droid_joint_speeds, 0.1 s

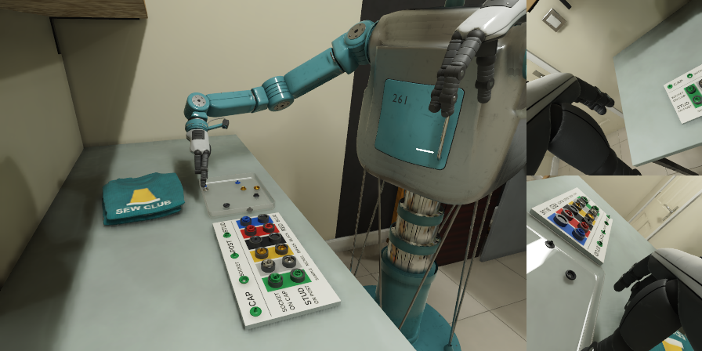R joints 46 44 -29 62 97 -71 -73, 551 -331 60, 9 19 -98, 43 88 21, 54, tips 15 0 124, 15 94 126, 6 43 74. L joints 90 55 -48 136 77 -109 70, 398 222 350, 0 0 -100, -100 0 0, 96, tips 15 12 123, 21 -106 124, 4 -106 125. Torso joints 326. Base. Camera 866 431 429, -51 -76 -41, -83 56 0

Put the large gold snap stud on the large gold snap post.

[0.38, -0.25, -0.11, -0.72, 0.05, -0.50, -0.68, 0.44, 0.000, 0.000, 0.000, 0.000, 0.000, 0.000, 0.000, 0.000, 0.000, 0.00, 0.00, 0.00, 0.00, 0.00, 0.00, 0.00, 0.00, 0.000, 0.000, 0.000, 0.000, 0.000, 0.000, 0.000, 0.000, 0.000, 0.000, 0.000, 0.000, 0.00]
